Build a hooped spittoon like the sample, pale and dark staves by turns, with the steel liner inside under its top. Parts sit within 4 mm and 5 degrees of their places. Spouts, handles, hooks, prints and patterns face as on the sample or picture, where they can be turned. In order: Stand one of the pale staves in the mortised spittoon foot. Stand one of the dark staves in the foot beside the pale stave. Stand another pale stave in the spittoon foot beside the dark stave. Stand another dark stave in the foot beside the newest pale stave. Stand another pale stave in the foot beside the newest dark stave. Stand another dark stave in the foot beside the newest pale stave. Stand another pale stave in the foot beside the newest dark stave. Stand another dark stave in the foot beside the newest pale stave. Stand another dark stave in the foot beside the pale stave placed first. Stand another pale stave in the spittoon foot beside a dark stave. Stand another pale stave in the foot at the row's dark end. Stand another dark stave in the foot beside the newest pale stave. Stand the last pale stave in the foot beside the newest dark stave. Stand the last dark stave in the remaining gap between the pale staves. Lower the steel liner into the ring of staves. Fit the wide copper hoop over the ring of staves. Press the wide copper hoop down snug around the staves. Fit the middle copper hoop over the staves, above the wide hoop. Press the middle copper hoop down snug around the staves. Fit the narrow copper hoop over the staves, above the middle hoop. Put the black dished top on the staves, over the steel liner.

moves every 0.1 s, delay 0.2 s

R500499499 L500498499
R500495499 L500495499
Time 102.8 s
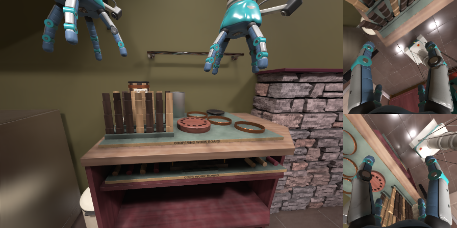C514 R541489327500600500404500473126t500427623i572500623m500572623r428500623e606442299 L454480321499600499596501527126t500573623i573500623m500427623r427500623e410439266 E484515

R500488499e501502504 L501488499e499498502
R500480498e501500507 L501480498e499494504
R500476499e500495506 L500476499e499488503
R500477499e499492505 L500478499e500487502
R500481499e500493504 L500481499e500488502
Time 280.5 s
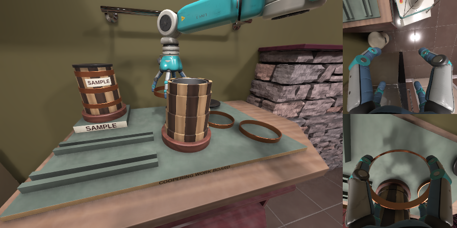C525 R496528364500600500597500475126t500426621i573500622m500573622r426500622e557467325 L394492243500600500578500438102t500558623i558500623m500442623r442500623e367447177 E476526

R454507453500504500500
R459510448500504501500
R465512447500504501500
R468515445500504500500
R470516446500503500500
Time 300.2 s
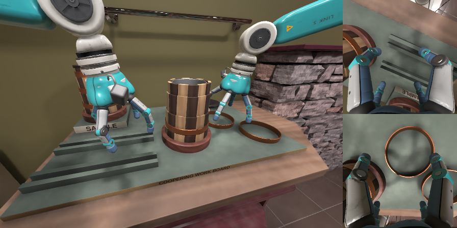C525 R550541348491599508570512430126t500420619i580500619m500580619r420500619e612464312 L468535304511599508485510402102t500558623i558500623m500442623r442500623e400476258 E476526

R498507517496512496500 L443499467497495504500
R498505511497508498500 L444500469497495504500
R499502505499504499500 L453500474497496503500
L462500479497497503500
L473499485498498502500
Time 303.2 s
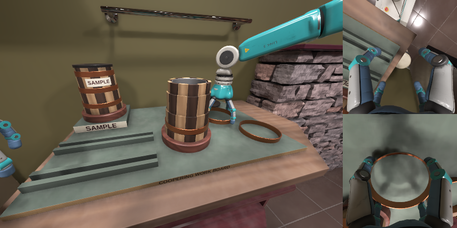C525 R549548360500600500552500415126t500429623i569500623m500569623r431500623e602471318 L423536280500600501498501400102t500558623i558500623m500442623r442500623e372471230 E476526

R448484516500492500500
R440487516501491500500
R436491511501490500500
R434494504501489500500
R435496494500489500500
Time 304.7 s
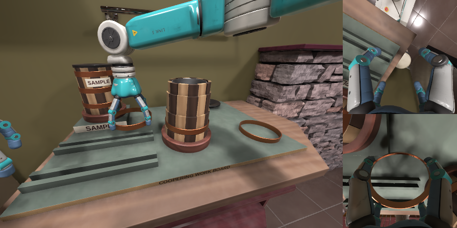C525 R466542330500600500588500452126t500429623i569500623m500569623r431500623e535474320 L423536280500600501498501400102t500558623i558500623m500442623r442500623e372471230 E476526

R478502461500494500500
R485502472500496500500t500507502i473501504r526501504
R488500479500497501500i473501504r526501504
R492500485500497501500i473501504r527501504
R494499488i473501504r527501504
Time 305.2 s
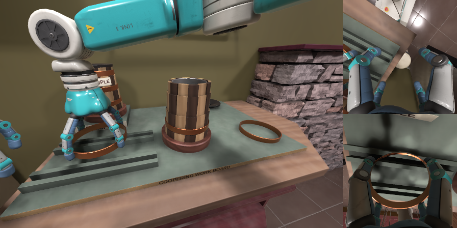C525 R454544311500600500592500461126t500429623i569500623m500569623r431500623e524476313 L423536280500600500498500400102t500558623i558500623m500442623r442500623e372471230 E476526

R497499493i473501504r527501504
Ri473502504r527502504
Ri473502504r527502504
Ri473502504r527502504
Ri473502504r527502504
Ri473502504r527502504
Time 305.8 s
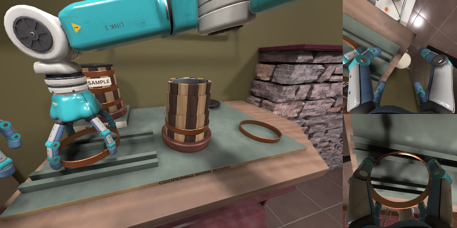C525 R452544308500600500593500463126t500429623i569500623m500569623r431500623e523476312 L423536280500600501498501400102t500558623i558500623m500442623r442500623e372471230 E476526

Ri473502504r527502504
Ri473502504r527502504
Ri473502504r527502504
Ri473502504r527502504
Rt500510503i468502504m500469504r532502504
R500502500t500518504i456502501m500457502r544502502
R500507499t500519504i455502500m500455501r545502501
R501510499t500519504i454502500r546502501
R501510499t500519504i454502500r545502501
R500509499i455502501r545502501
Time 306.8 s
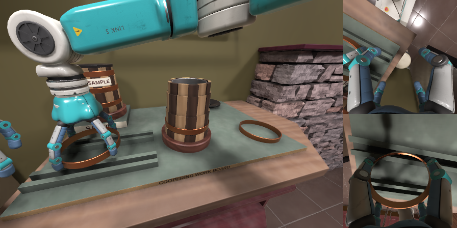C525 R452547308500600500593500463124t500430623i568500623m500568623r431500623e522478312 L423536280500600501498501400102t500558623i558500623m500442623r442500623e372471230 E476526

R500508499t500514503i466502503m500466503r534502503
R500505499t500505502i488501503m500489503r511501503
Rt500499500i501500500m500501500r499500500
Rt500498500i502500500m500502500r498500500
Rt500497500i503500501m500502501r497500501
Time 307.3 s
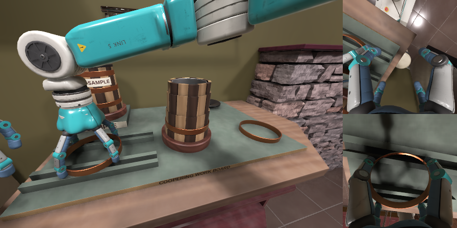C525 R452551308500600500593500463126t500429623i569500622m500569623r430500623e522480311 L423536280500600501498501400102t500558623i558500623m500442623r442500623e372471230 E476526

Rt500496499i503500500m500503500r497500500
Rt500495498i505500499m500504499r495500499
Rt500496498i503500499r496500498
Rt500498499i502500499r496500498
Rt500501500m500501499r499500499
hold
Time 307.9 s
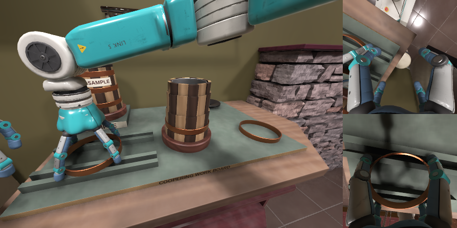C525 R452551308500600500593500462126t500422621i576500622m500576622r423500621e522480311 L423536280500600501498501400102t500558623i558500623m500442623r442500623e372471230 E476526

Ri501500499r501500500
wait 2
R501497499
R501492499
R500485499
R501478499
R503475500t500505502i497500502m500497502r504500502 L501499500
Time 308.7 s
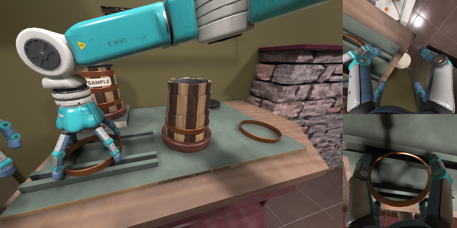C525 R453548308500600500593500462126t500424621i577500621m500576621r424500621e522478312 L423536280500600501498501400102t500558623i558500623m500442623r442500623e372471230 E476526

R510482503t500513502i489500502m500489502r512500502 L504501503
R519491505i489500502m500488502 L508503506
R531499508i490500501m500489501r512500501 L514507512
R541502511t500507500i494500500m500494500r505500500 L519511517
R544503512t500506500i495500500m500496500r505500500 L519511516
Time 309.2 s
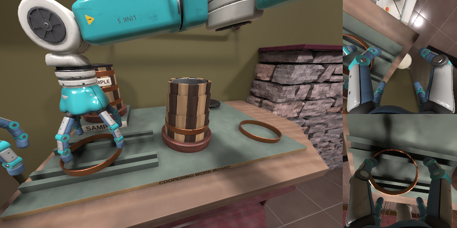C525 R461542310500600500593501462114t500436623i566500623m500564624r436500623e531474317 L426538283500600500498500400102t500558623i558500623m500442623r442500623e375473234 E476526

R542503511i495500500m500496500r504500500 L515508513
R530502508t500498500i496500500m500497500 L510506509
R519501505t500499500i497500500r502500500 L508504506
R509500501t500498500r502500500
Rt500505501i490500501m500491501r510500501 L501499500
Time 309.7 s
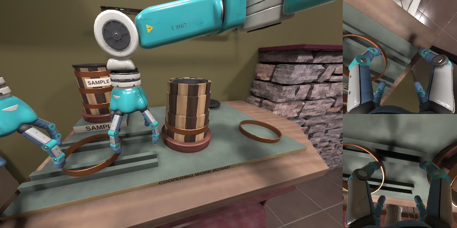C525 R479544315499600500593501463105t500440623i559500623m500559623r441500623e548473324 L434543290500600500498500400102t500558623i558500623m500442623r442500623e381477242 E476526

Rt500502500i499500500m500499500r501500500
Rt500505500i493500500m500494500r506500500
Rt500499499i504500499m500503499r496500499
Ri504500500
Rt500498500
hold
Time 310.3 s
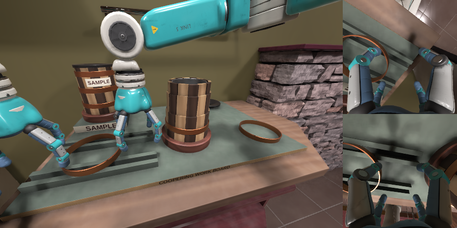C525 R480544315500600500593500463099t500443623i556500623m500556623r445500623e549473324 L434543290500600501498501400102t500558623i558500623m500442623r442500623e381477242 E476526

Rr499500500
hold
R500500499 L500500499
R500504499 L498504495
R500510499 L496510492
R500512499 L497512494
R500511499 L500511498
R500507498500500500500 L503507501
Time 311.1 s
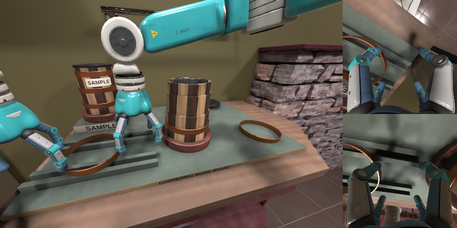C525 R479547315500600500593500463101t500442623i558500623m500557623r443500623e548475324 L433547288500600500498500400102t500558623i558500623m500442623r442500623e380479241 E476526

R498502496 L504502502
R497499496 L504499503
R497499496 L504499503
R497499496 L504499503
L503499502500500500500i502500500
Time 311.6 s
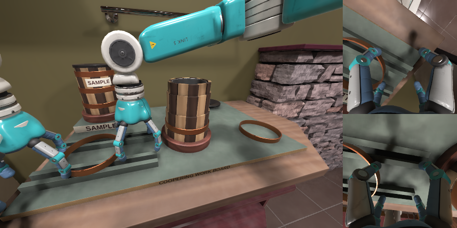C525 R479550315500600501592500462100t500443623i558500623m500557623r443500623e547477323 L434550289500600500498500400102t500558623i556500623m500443623r442500623e381481242 E476526

R498499495 Li503500499
Rt500496499
R498498496 L502498502i504500499
R498493496t500495499 L502493502
R498485495t500495499 L503485502i505500500
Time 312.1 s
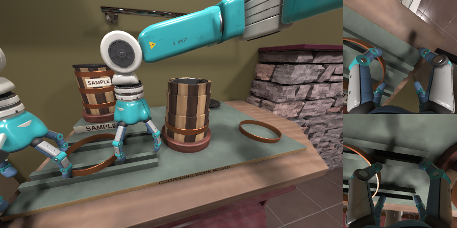C525 R479550315500600501592500461099t500445623i558500623m500557623r443500623e547477323 L434550289500600500498500400102t500558623i556500623m500442623r442500623e381481242 E476526

R500473495500498502500t500495499 L504472502501500499500m500499500
R502462495500499502500t500495499 L506460503502501499500i506500500
R504453496500500503500t500494499 L508451505503502498500
R505450496501500503500 L508448506502502498500
R505448496501500504500 L508445506502502497500i505500499m500498500
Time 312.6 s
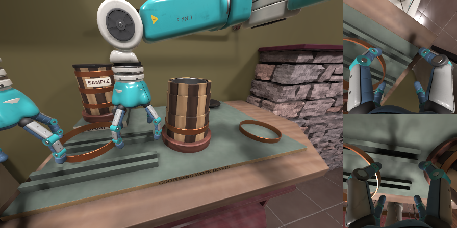C525 R480535315498600501591502459100t500444623i558500623m500557623r443500623e551468324 L435535290501600501496501400101t500558623i557500624m500443623r442500623e381473242 E476526

R506449496501500504500t500494500e508485500 L509446506503502497500i505500499e503471501
R510449497501500504500e517470498 L513447507503502497500m500497500
R515453499501500505500e523467497 L518450510503502497500
R523458503502500505500 L526457513503503497500i506500498
R532466506502500505500 L535464517503504497500m500496499
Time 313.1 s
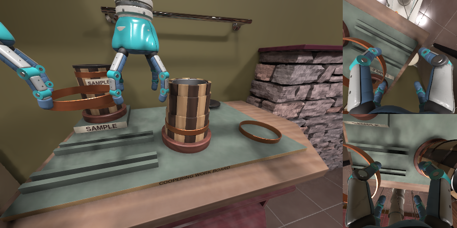C525 R486510316491600505588510454101t500443624i558500623m500557623r443500623e561454324 L439509293505600504492504400101t500558623i557500624m500444624r442500623e383459243 E476526

R539478510502500504500 L543476519502503497500
R544487512501500504500 L548485521503503497500
R546495512501500505500 L550493521503503496500m500495499
R546499512502500505500t500494499 L551497522503503496500
R546500513502500504500 L551498522503503497500m500494499
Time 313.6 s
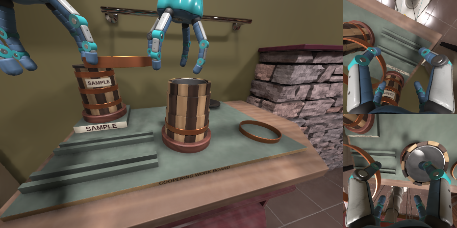C525 R508500322484598509585518450101t500443624i558500623m500557623r443500623e588450320 L460499302510599507486508401100t500558623i558500623m500444623r442500623e398455256 E476526

R546500513502500503500t500494498 L550498521503503497500
R545501513502500503500e546497472 L550499521503503497500
R542503512502500503500 L547501520502503497500i504500500m500493499
R535508510502500503500 L541507516502503498500
R526514506 L532513512502502498500
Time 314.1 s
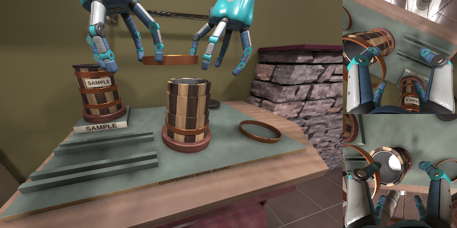C525 R533501331478597514580526446101t500442623i558500623m500557623r443500623e614450307 L484500314514599509482512402100t500558623i559500623m500444623r442500623e420456266 E476526

R514516503501498501500 L520515508502502498500i503500500m500492498
R504513499 L510513504
R499507497t500494500 L506506501
R498502497 Li503500499m500492498
Lm500492499
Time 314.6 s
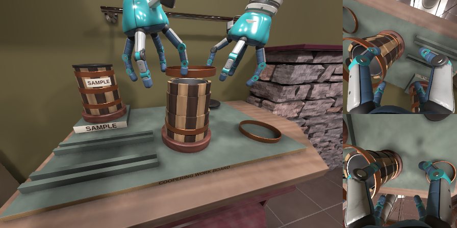C525 R541509334477596515579528445101t500443623i558500623m500557623r443500623e621452301 L493507317516598510480514403101t500558623i558500623m500443623r442500623e427460268 E476526

L504498500i503500499
Rt500493499 Lm500492499
hold
hold
R495503496t500492499 L503503499500501499500
R494508496 L502508499500501498500
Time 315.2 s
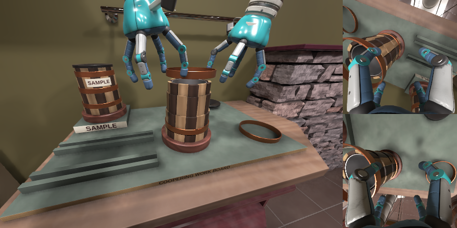C525 R541509334477596515579528446100t500443623i558500623m500557623r443500623e621452301 L493507318516598511480514403103t500558623i558500623m500442623r442500623e427460268 E476526

R494510496 L503510499
R495510496 L504509499
R496506496 L505505499m500494499
R497501496500497500500
Rt500491498 L505498500
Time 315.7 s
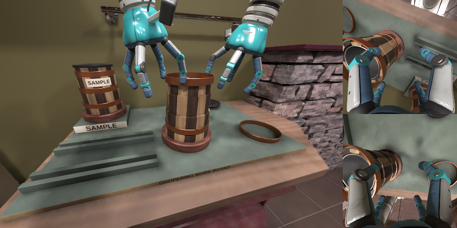C525 R541514333477596515579527445100t500443624i558500623m500557623r443500623e620454302 L492512317517598510480513403103t500558623i558500623m500442623r442500623e426463268 E476526

hold
R496499497 L505498500m500494500
R496503497 L505500500
R497507497 L506502500i503500500
R498509496 L507504500i503500500
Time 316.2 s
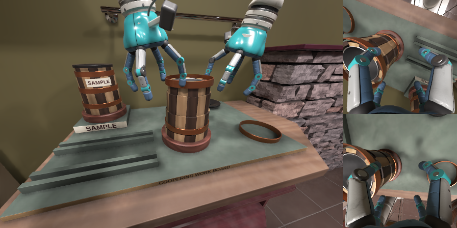C525 R541515334478596515579527445101t500442623i558500623m500557623r443500623e620454303 L492512318517598510480514403102t500558623i558500623m500442624r442500623e426463268 E476526

R498510496 L507504500
R497508497 L506504500m500494498
R495505497499497500500 L505503501500501499500
R494501497498497499500 L503503501498501498500
R492498496497497498500 L501502500497501497500
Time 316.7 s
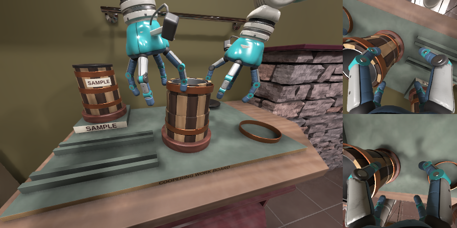C525 R541520334478596515579527445101t500442623i558500623m500557623r443500623e620456303 L493515318517598510480513403102t500558623i558500623m500442623r442500623e427465269 E476526

R492497494496496498500 L501502498496501496500i502500500
R494497493497496498500 L503502497
R497498493500497500500 L506502497500501499500
R499500493502497502500 L508501497503501500500
R498502495503496503500 L508500499504501501500
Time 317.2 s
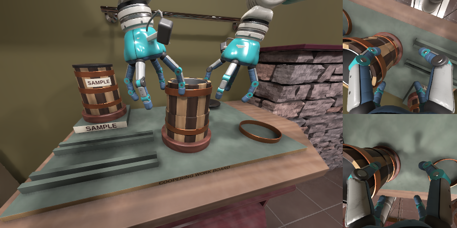C525 R541519333481598511579522443102t500442623i558500623m500557623r443500623e618456305 L492518317520598505481509402102t500558623i558500623m500442623r442500623e426467268 E476526

R496502497504496503500 L506499501504501502500
Rt500493499 L505499501503501501500i502500499
hold
Rt500493499
R496499496t500493499
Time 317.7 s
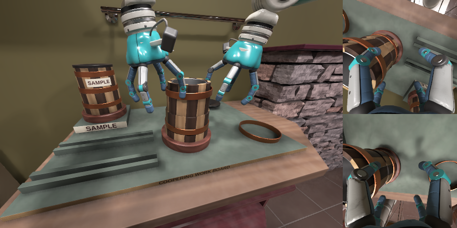C525 R541521333478596515579527445101t500442623i558500623m500557623r443500623e620456304 L492519317516598510481513403102t500558623i558500623m500442623r442500623e426467268 E476526

R496500496 L505498500i501500500
R496503496 L505502500
R496508496t500493499 L505507500m500494500
R496512496 L505511500
R496514496 L505513500
R496513496t500493499 L505512500m500495499
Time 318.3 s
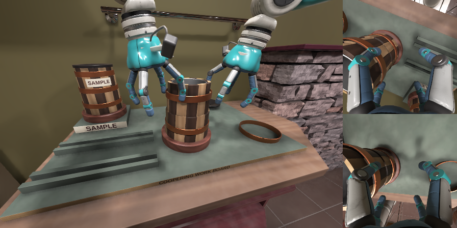C525 R541524333478596515579527445101t500442623i558500623m500557623r443500623e620458304 L492522317517598510481513403103t500558623i557500623m500441623r442500623e426469269 E476526

R496510496 L505509500
R496505496 L505504500
Li502500500m500496499
hold
L505501500500502500500m500497499
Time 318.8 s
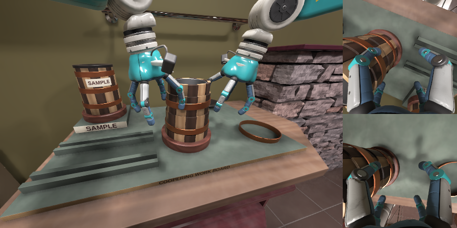C525 R541528334477596516579528445102t500441623i558500623m500557623r443500623e620460305 L492526318517598510481514403104t500558623i558500623m500441623r442500623e426471269 E476526

Rt500494500
Lm500498500
R496501496t500495500 L505500499
R500500499t500495499 L501499498
R504499502 L496497496m500499500
R504494502501497500500t500496499 L496493497500501500500m500499500
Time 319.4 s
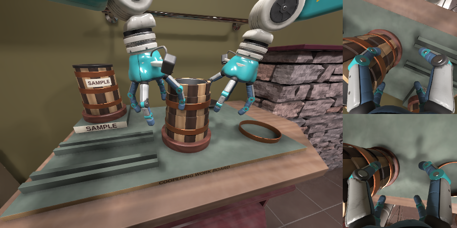C525 R541528334477596515579528445103t500441623i558500623m500557623r443500623e620459304 L492526318517598511480514403104t500558623i558500623m500440623r442500623e425471268 E476526

R502489500t500501500 L499489498i499500500m500501500
R500487499t500504500 L501486499501500501500m500502500
R499488499500500500500t500505501 L502487500
R497492497 L504492502
R495497495 L507497504
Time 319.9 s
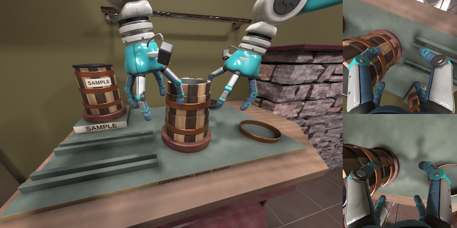C525 R542524334476596515580528447103t500441623i558500623m500557623r443500623e621458303 L491522317517598511480515403103t500558623i558500623m500441623r442500623e424468268 E476526

R496499496e496498503 L506500503
hold
L500499499
Lm500501501
hold
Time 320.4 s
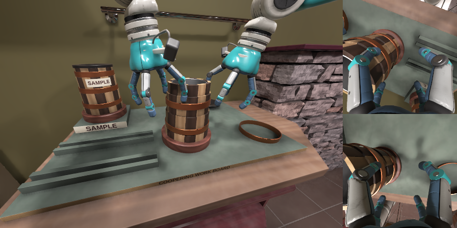C525 R540524333476596515580528447101t500442624i558500623m500557623r443500623e620457304 L493521318517598511480515403103t500558623i558500623m500442623r442500623e427468269 E476526

L501499500
R500500499
L502499500
hold
L501499499
Lm500500499
Rt500500499 Lm500499499
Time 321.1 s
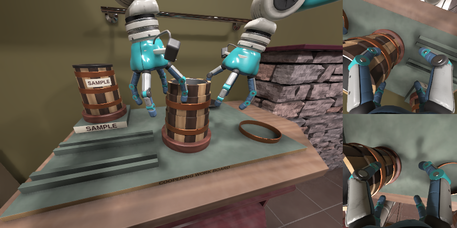C525 R540524333476596515580528447101t500442624i558500623m500557623r443500623e620457304 L493521318517598511480515403102t500558623i558500623m500443624r442500623e427468269 E476526

R500502499 L501503499
R500505499 L501506500
R500508499 L501508500
R500509499 L501509500
R500512499t500500501 L501513500i499500501
R500513499 L502515500
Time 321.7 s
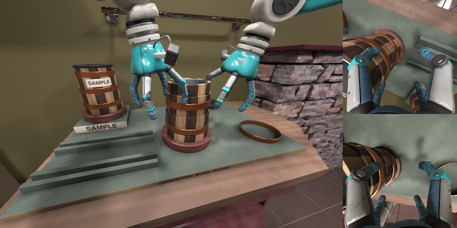C525 R540526333476596516580529447102t500442622i558500623m500557623r443500623e620459305 L493523319518598512480515403103t500558623i559500622m500442623r442500623e427470269 E476526

R500513499 L502517500i497500502m500500501
R500513499 L502517500
R499514499t500504501 L502517500i494500502m500501501
R499514498 L502516500i492500503
Rt500505502 Li491500503m500503501
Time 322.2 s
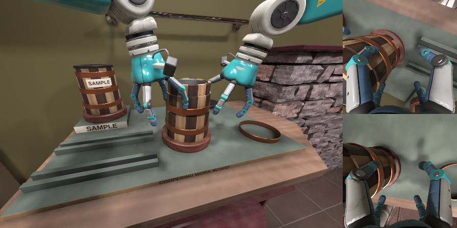C525 R540531334475595517579531447104t500439622i558500623m500557623r443500623e620461305 L493528319520597512480516403104t500558623i563500622m500440623r442500623e426473269 E476526

Rt500507502 Li490500503
Rt500508502 Li489500503m500504501
Rt500509502 Li488500503m500505502
R500509499t500510503 L502511500497501504500i487500503
R501505499t500510503 L500507499i486500503m500506502
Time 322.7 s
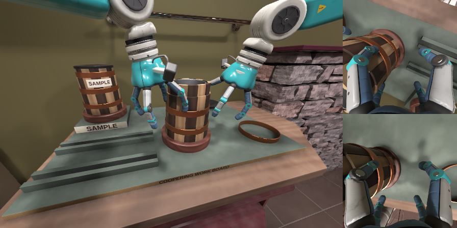C525 R540532334473594519578533447105t500438622i558500623m500557623r443500623e620461305 L493529319520597513481517403105t500558623i563500622m500440622r442500623e426473269 E476526

R502500500t500511503 L499502498i485500502
R503496501t500512502 L498498498i484500502m500507502
R504493501 L496494497
R505492502t500509500 L493493495i488500501m500506501
R506492504t500503500 L492492495i495500500m500500499
R507492504t500495499 L492492495i506500499m500497499
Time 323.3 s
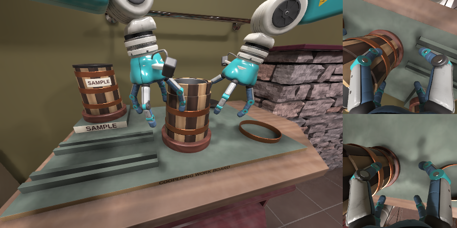C525 R542529334475596516580529447095t500448625i558500623m500557623r443500623e621459304 L492527317518598511480515403100t500558623i550500625m500445624r442500623e425471268 E476526

R507493504t500489499i504500500m500504500r496500500 L493492494i510500499
R506493502500500499500t500482499i512500500m500513500r488500500 L491493492500498501500i509500499
R506494501499500498500t500480498i518500498m500519498r482500498 L489493490499496501500
R511500500498500497500t500486498r485500498 L480491484499493501500
R520507501497500495500t500492498 L471488477499490501500
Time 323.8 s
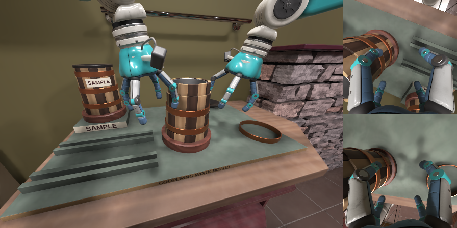C525 R545526336477596515580528447117t500435624i566500624m500566623r435500623e622458302 L487524314516598511481514403101t500558623i556500624m500443624r442500623e419468267 E476526

R530515501496501493500t500496498i502500499 L461485469498487502500
R538521502495501492500 L456483464497485502500
R543525503495501492500t500500499 L453481462497483502500
R543526503495501492500 L451481461497483502500e456481467
R536522502496500493500 L451482461497483502500
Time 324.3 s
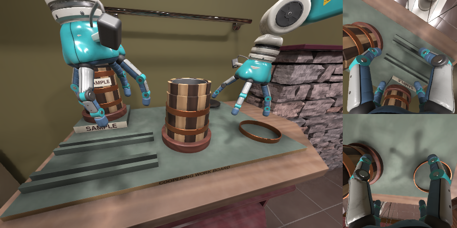C525 R560533337488599508582514445126t500423621i576500621m500577621r423500621e626458298 L468517300511599511503511401102t500558623i557500623m500443624r442500623e397462256 E476526

R527516501497500495500 L451482462497483502500
R521511501498500496500 L451482462497483501500
R517509500499501497500 L451482461497484501500
R512506500499500498500 L451482461497484501500
R509504500499500498500 L451482462497483501500
